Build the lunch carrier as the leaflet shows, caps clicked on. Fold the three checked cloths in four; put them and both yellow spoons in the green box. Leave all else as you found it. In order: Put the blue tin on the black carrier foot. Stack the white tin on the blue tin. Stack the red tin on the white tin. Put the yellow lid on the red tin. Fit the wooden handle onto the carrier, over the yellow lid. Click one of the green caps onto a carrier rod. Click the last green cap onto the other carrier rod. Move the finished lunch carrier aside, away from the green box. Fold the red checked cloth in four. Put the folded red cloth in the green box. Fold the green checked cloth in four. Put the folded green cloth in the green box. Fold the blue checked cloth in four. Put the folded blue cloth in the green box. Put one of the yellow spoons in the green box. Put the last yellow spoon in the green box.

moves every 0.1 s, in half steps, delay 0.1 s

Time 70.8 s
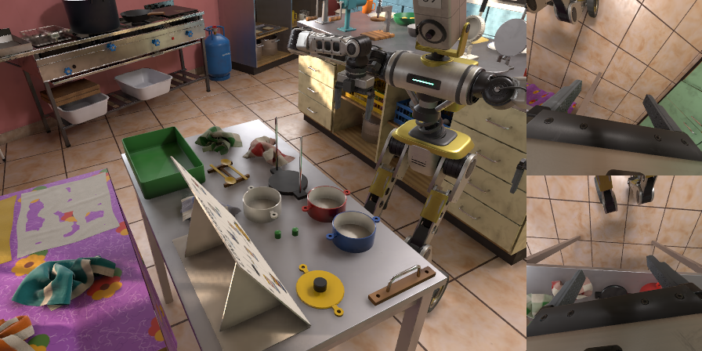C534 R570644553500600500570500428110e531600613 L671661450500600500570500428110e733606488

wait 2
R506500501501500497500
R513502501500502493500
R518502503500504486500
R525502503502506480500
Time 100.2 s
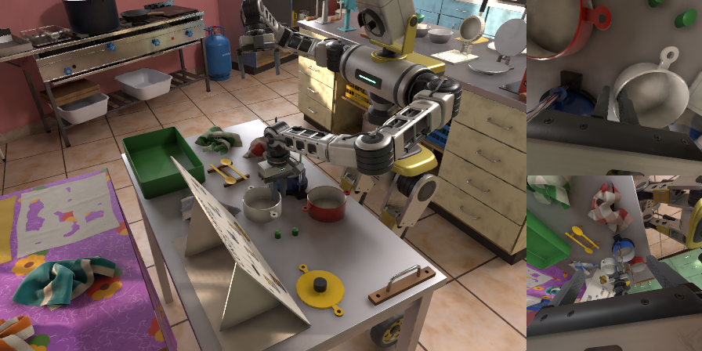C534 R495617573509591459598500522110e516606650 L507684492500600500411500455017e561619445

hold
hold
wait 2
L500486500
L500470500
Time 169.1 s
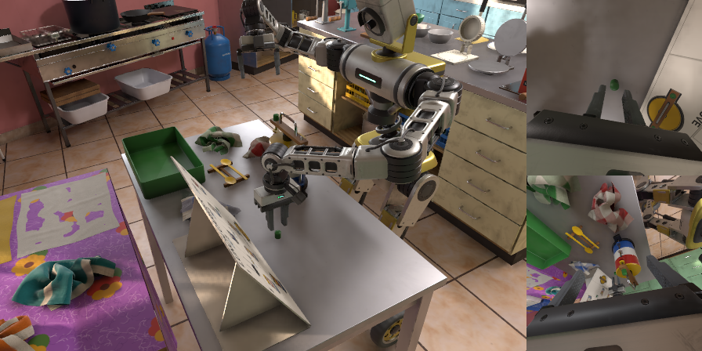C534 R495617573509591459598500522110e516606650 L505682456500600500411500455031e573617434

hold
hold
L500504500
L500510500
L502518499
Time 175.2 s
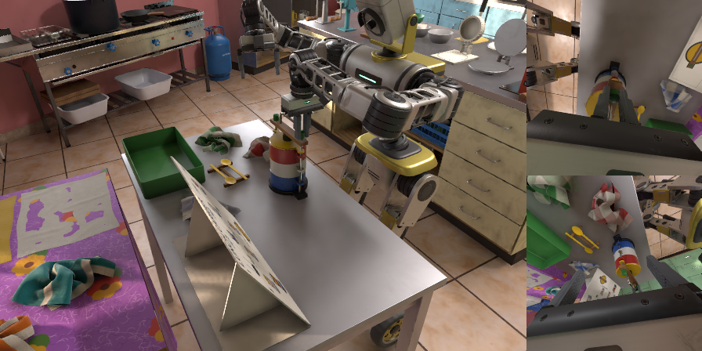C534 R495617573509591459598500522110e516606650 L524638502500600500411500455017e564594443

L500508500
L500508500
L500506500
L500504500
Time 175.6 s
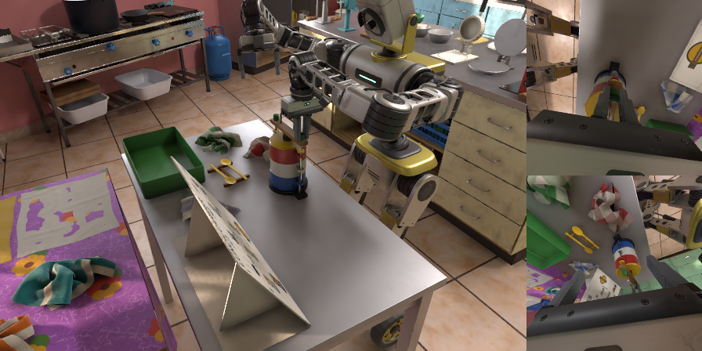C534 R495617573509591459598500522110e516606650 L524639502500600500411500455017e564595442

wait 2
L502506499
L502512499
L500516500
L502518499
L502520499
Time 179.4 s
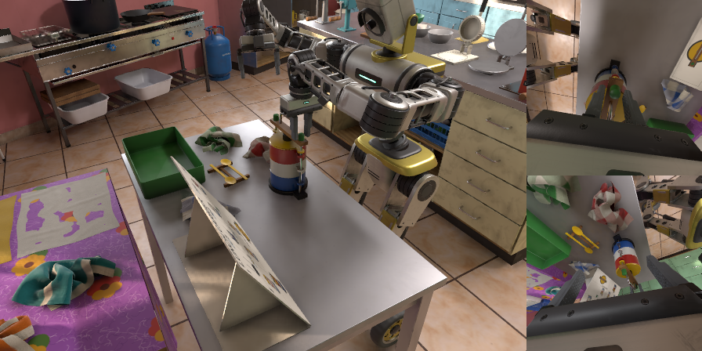C534 R495617573509591459598500522110e516606650 L523638504500600500411500455032e562594444

L476496548
L473500552
L476500548
L480502536
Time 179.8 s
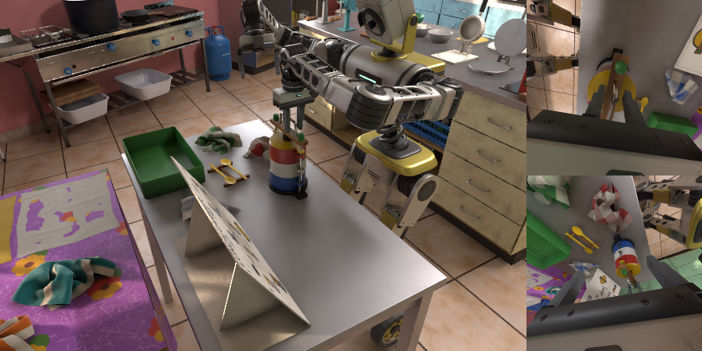C534 R495617573509591459598500522110e516606650 L518637514500600500411500455032e555593453

L487500525
hold
L499500503
hold
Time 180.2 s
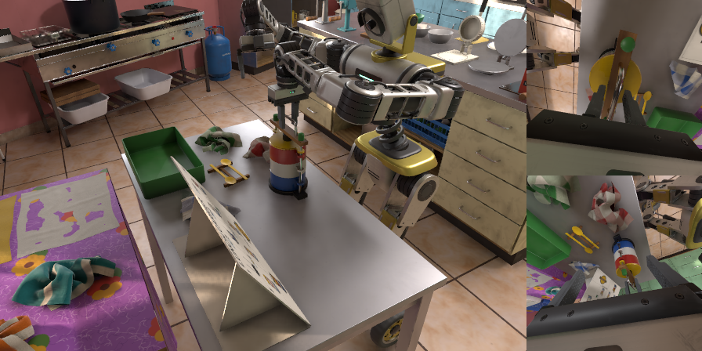C534 R495617573509591459598500522110e516606650 L515637520500600500411500455032e552593458

hold
L500500500500498500468
hold
hold
hold
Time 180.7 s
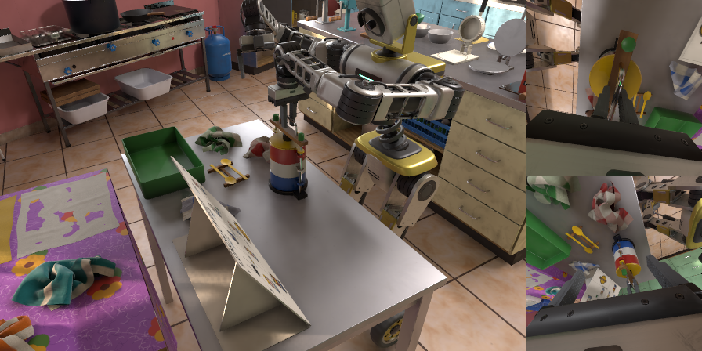C534 R495617573509591459598500522110e516606650 L515637520500600500411500454007e552593458

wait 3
L500498500
L500496500
L498494501
L500490500
L500486500
L500482500
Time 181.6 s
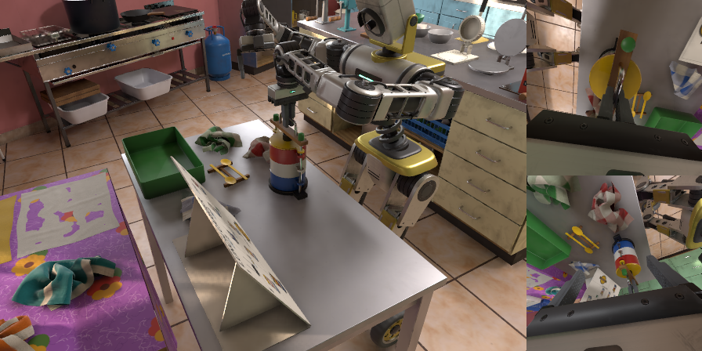C534 R494617573509591459598500522110e516606650 L515637520500600500411500454007e552593459

L500478500
L501476502
L501478502
L501468502
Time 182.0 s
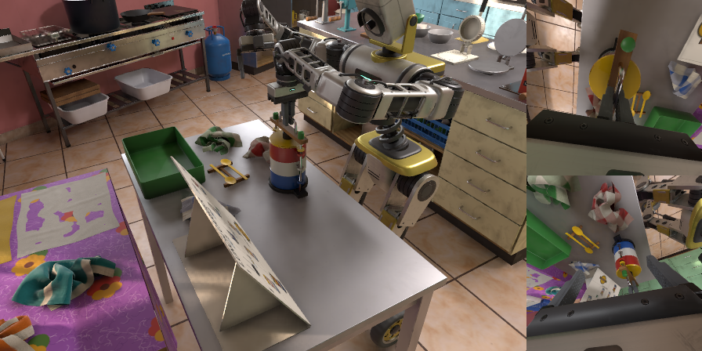C534 R494617573509591459598500522110e516606650 L515635520500600500411500454007e552592459

hold
L501480502
hold
hold
L502488499
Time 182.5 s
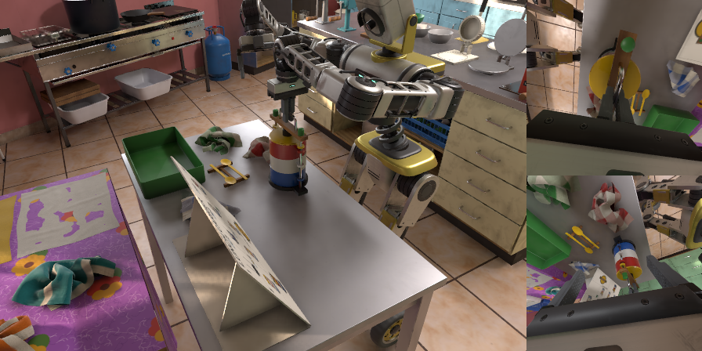C534 R494617573509591459598500522110e516606650 L515633520500600500411500454007e552591459

hold
L504488495
L505488490500498500500e508494490
L507488484500494500500e510494486
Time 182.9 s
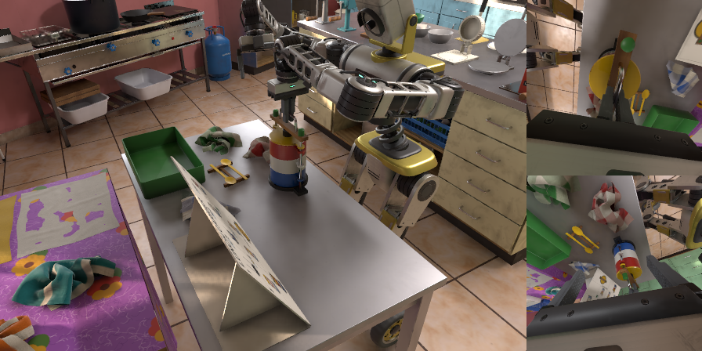C534 R494617573509591459598500522110e516606650 L515633519500600500411500454007e552591459

L508486479498492501500e513494483
L509486473498492501500e515494479
L510486470500490500500e519494474
L511488469500490500500e521496473
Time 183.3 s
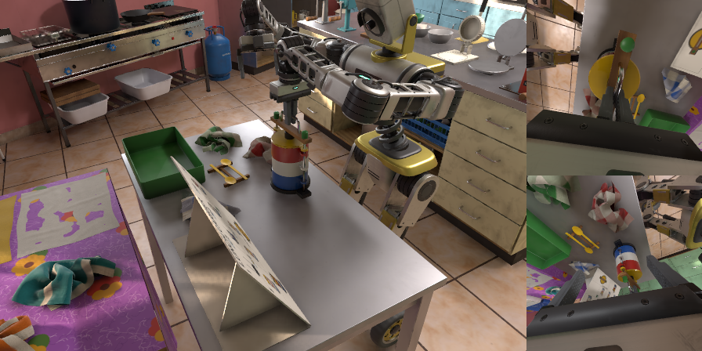C534 R494617573509591459598500522110e516606650 L517632514500600500414500449007e555591455

L512488467500488500500e523498472
L513486464500486500500e526496470
L514486458500484500500e528496469
L514486454500482500500e533496465
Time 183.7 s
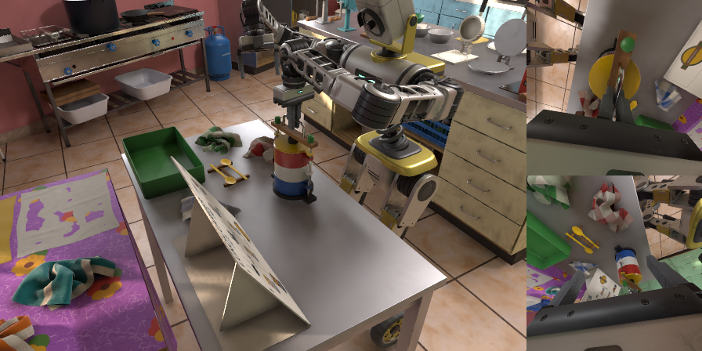C534 R494617573509591459598500522110e516606650 L519632506500600500420500440007e559591449

L515488448500480500500e534496467
L516488446499476498500e539498464
L517488440499474498500e540498466
L516488438500474500500e543504464
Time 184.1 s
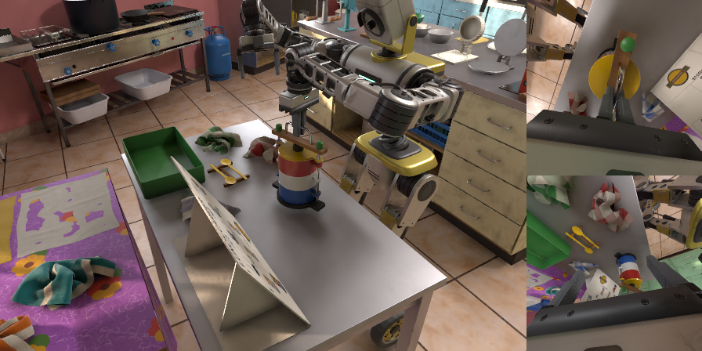C534 R494617573509591459598500522110e516606650 L522632494500600500431500428007e566591441

L516486438498474501500e544504465
L516488438498474501500e546500469
L516488438500474500500e549500469
L516488438500474500500e547500473
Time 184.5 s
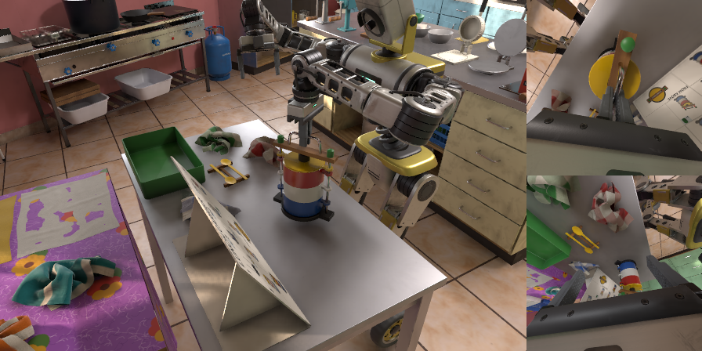C534 R494617573509591459598500522110e516606650 L525632480500600500447500415007e576593433

L516486438500474500500e545500477
L516486438500474500500e546500479
L516488438500474500500e542504481
L516488438498472501500e542502484
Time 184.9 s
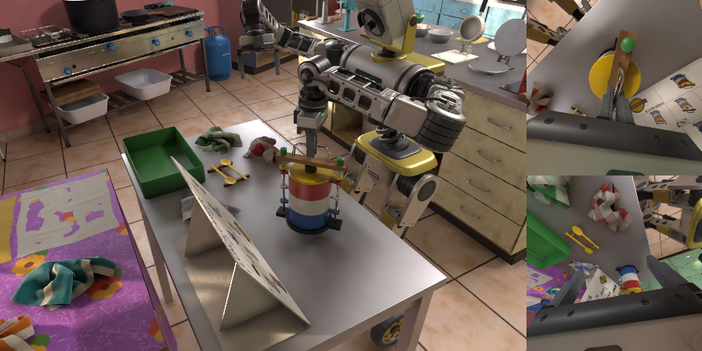C534 R494617572509591459598500522110e516606650 L528632466500600501465500406007e586594428

L516488438497472499500e543498485
L516486438500474500500e538500488
L516486438500474500500e536502489
L516488438500474500500e534504490
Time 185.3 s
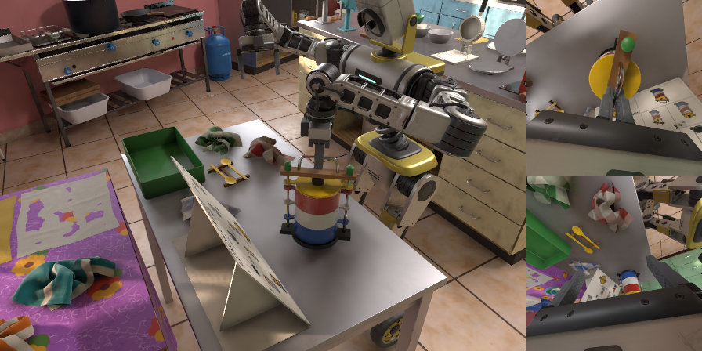C534 R494617572509591459598500522110e516606650 L531632452500600501485501401007e594595424

L517488440498474501500e531502493
L515488441498474501500e527498495
L514486439500474500500e526500496
L516486438500474500500e526504496
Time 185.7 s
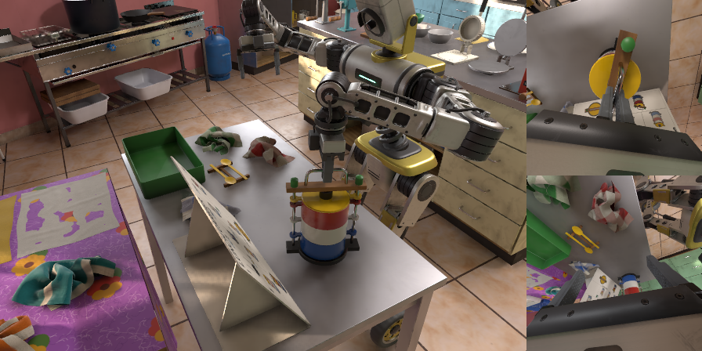C534 R494617572509591459598500522110e516606650 L534632438500600500505500400007e601596422

L515488441498474501500e524502497
L514488444497476499500e518498498
L513488449499478498500e513500499
L512488455500480500500e516498499
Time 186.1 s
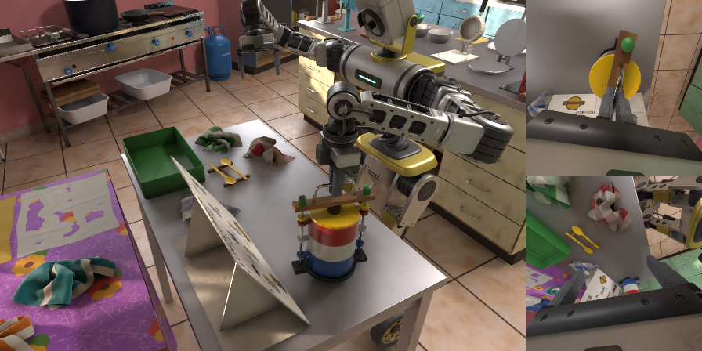C534 R494617572509591459598500522110e516606650 L537633425500600500524500403007e606597421

L512488459500482500500e512498500
L511488465500484500500e507498500
L510490470500488500500e507500500
L508490471498488501500e507500500
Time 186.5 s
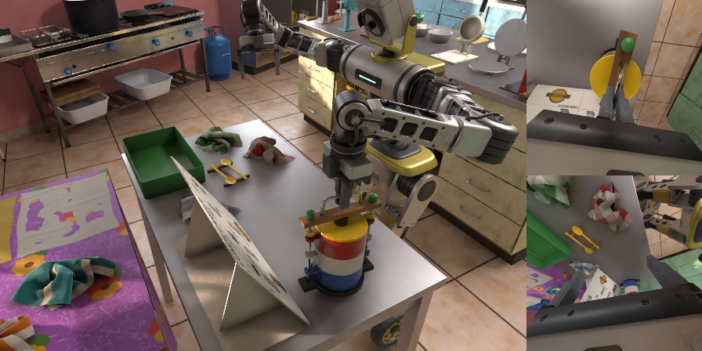C534 R494617572509591459598500522110e516606650 L539633416500600501537501407007e608598421

L507490474498488501500e507500500
L508490479500490500500e503496501
L507488484499494498500e501494502
L504486491e498496501
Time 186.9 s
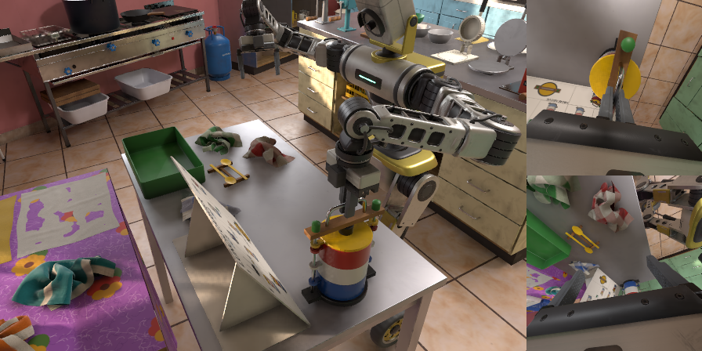C534 R494617572509591459598500522110e516606650 L541634410500600501544501410007e610598421

L501484497498498501500e503498501
L501486502e503498501
Le498496501
hold
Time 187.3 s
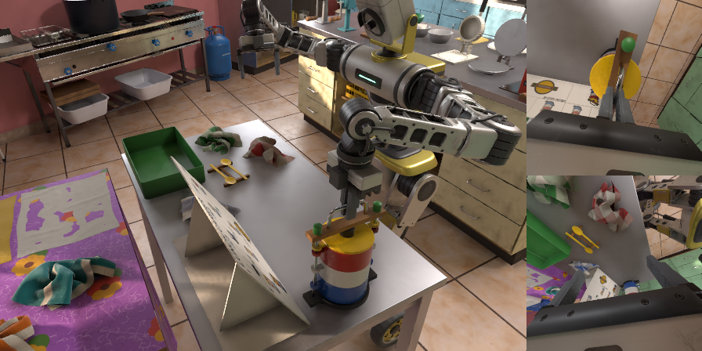C534 R494617572509591459598500522110e516606650 L541634408499600500545500411007e610598421

hold
hold
hold
L502484503
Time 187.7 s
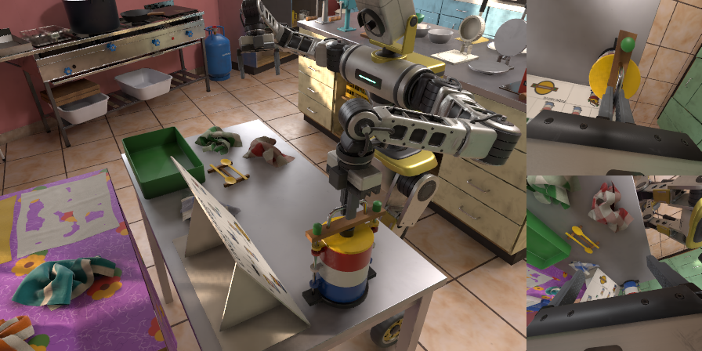C534 R494617572509591459598500522110e516606650 L541634408500600500545500411007e610598421

hold
L501484506
hold
hold
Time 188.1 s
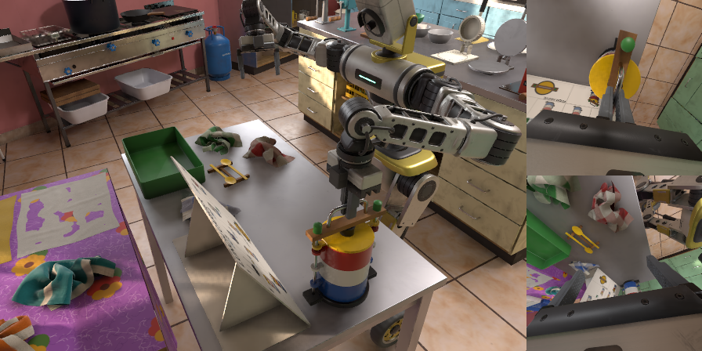C534 R494617572509591459598500522110e516606650 L541634409500600500545500411007e610598421

L501486502
hold
hold
L501488502
L501490502
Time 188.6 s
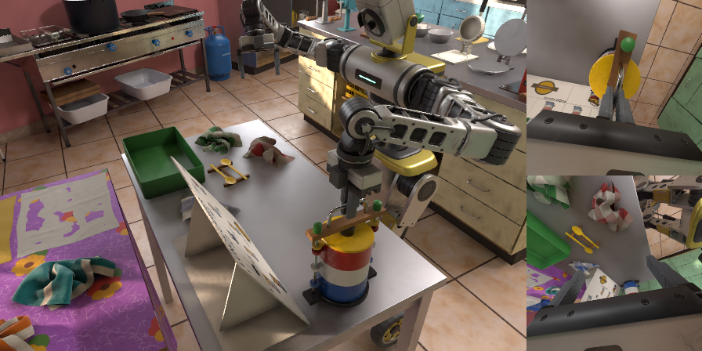C534 R494617572509591459598500522110e516606650 L541634409500600500545500411007e610598421

L502492503
L500494504
L500496504
L499496503
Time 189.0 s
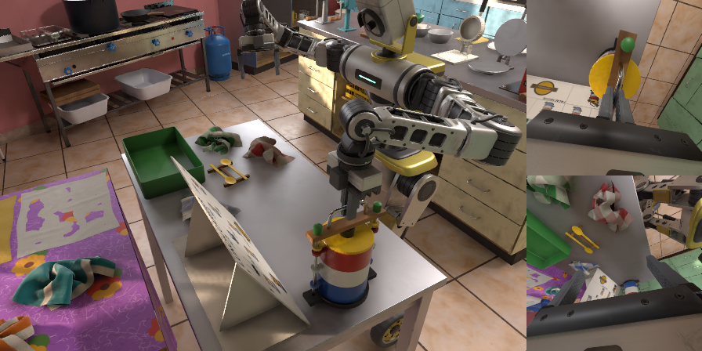C534 R494617572509591459598500522110e516606650 L541635409500600500545500411007e610599421

L501494502
L501494502
L502494503500500500500
L502496503
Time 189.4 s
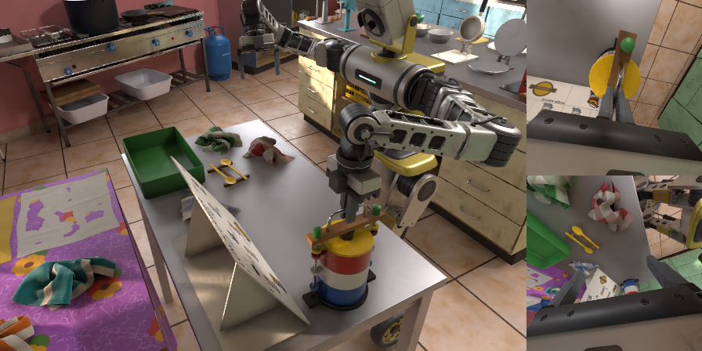C534 R494617572509591459598500522110e516606650 L541636409500600500545500411007e610599421

L502500503
L503504501
L503506501
L500488500
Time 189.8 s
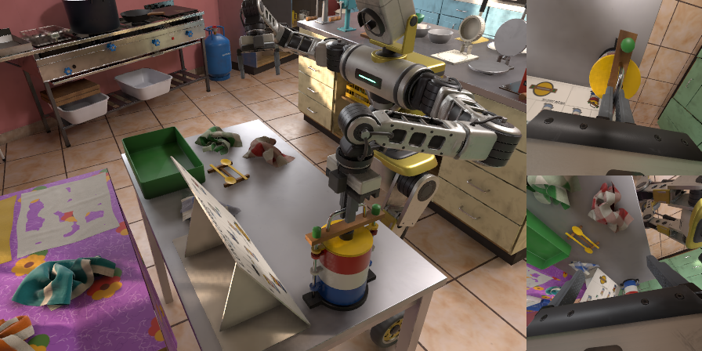C534 R495617573509591459598500522110e516606650 L541637409499600500545500411007e610599421

hold
hold
hold
hold
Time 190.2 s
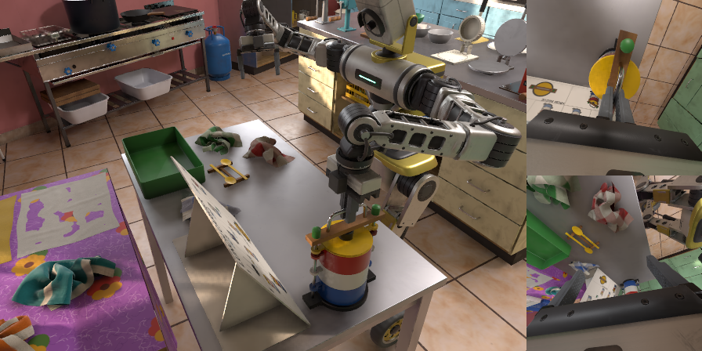C534 R495617572509591459598500522110e516606650 L541637409500600500545500411007e610599421

hold
L501492502
L501494502
L501498502
L501500502
hold
L501500502
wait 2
L500488500
hold
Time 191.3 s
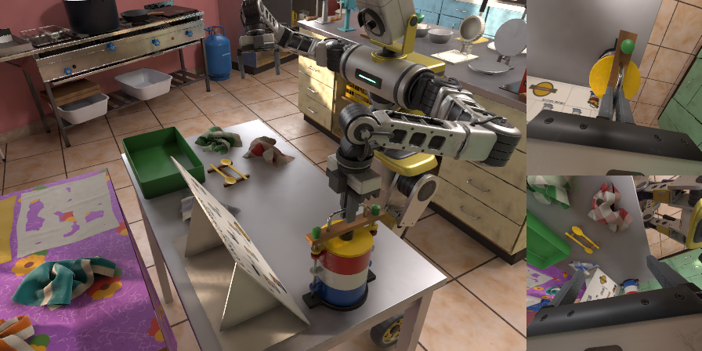C534 R495617573509591459598500522110e516606650 L541637409500600500545500411007e610600421

hold
hold
L501488502500500500500
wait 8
L501498502500500500525
